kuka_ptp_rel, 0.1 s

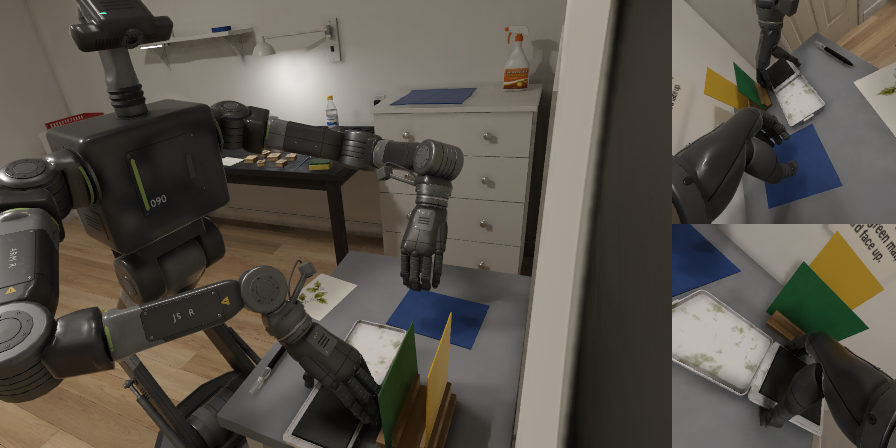R joints 71 31 -83 95 39 -65 60, 552 -78 17, 0 0 -100, 98 19 0, 96, tips 16 -16 121, 21 106 124, 3 111 123, -13 111 119, -27 105 102. L joints 71 35 -58 72 92 -81 -49, 555 176 92, -5 8 -100, -18 98 9, 35, tips 15 -22 125, 21 -71 125, 4 -72 125, -13 -72 122, -28 -75 109. Torso joints 268. Base. Camera 878 -423 562, -58 68 -45, 79 60 -12

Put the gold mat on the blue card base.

R: SET_little({little_x -1.0, little_y 1.7, little_z -1.3})
L: GRIP(35.3)
